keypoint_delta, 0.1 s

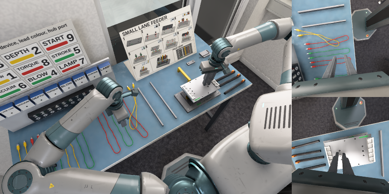R 314 807 585, 0 100 0, -99 0 -16, 15. L -143 736 326, 0 100 0, 50 0 -87, 32. Base. Camera 1775, -4 85 52, 100 4 0

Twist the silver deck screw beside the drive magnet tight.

R500501500481499507518499494 L500500500 B500500500
